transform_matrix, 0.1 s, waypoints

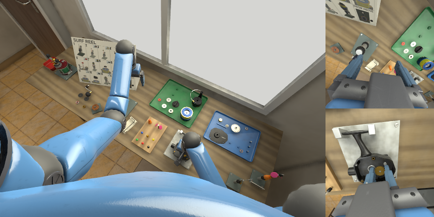R 304 -86 45, 0 -1 -100, -33 -94 1, 29. L 615 235 217, 0 0 -100, 0 -100 0, 94. Base. Camera 95 8 896, 48 6 -87, 12 -99 0
right matrix: 0.944 -0.329 -0.001 0.304 -0.329 -0.944 -0.006 -0.086 0.001 0.006 -1.000 0.045; gripper: 0.029
left matrix: 1.000 -0.001 0.000 0.615 -0.001 -1.000 0.000 0.235 0.000 0.000 -1.000 0.217; gripper: 0.094
base: 0.000 0.000 0.000

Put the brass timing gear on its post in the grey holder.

right matrix: 0.941 -0.337 -0.002 0.305 -0.337 -0.941 0.004 -0.086 -0.003 -0.003 -1.000 0.045; gripper: 0.033
left matrix: 1.000 -0.001 0.000 0.616 -0.001 -1.000 0.000 0.235 0.000 0.000 -1.000 0.217
